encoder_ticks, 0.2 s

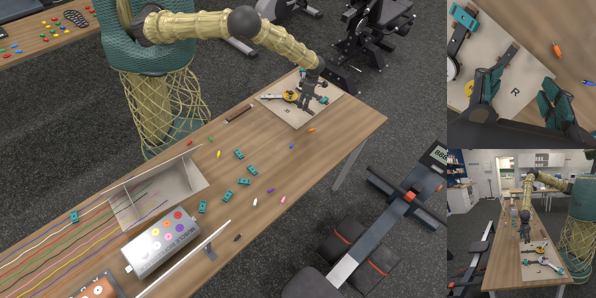R joints 114 16 36 86 -55 -50 54, 837 -98 111, 1 0 -100, -15 -99 0, 74. Torso joints 687. Base. Camera 769 -1349 1232, -17 59 -79, 96 29 0
3348,2232,2455,3025,1420,1484,2661,74,687,0,0,2048

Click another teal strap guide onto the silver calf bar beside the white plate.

3376,2296,2435,3105,1377,1500,2576,74,687,0,0,2048
